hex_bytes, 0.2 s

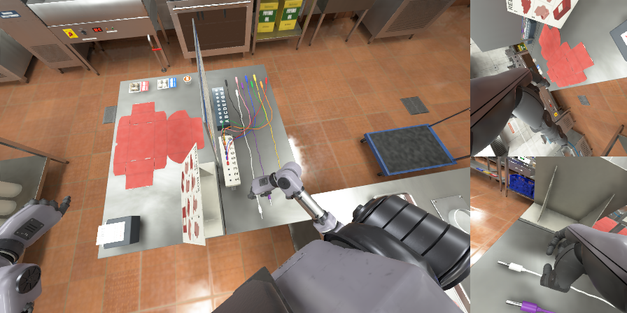R 110 778 93, -2 97 -26, -100 -4 -5, 8, tips 15 30 108, 22 63 109, 5 43 74, -11 40 66, -27 38 59. L -573 490 19, -77 49 40, -59 -33 -74, 71, tips 15 12 123, 26 -104 124, 5 -44 74, -11 -40 66, -27 -37 59. Base. Head -34 69. Camera 843, 0 93 36, 100 0 0

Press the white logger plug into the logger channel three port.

85C7AF8C689996A897EAA80080080080080080080080080080080080080080080080080080080080080040F800800800800800800800800800800800800800800800800800800800800
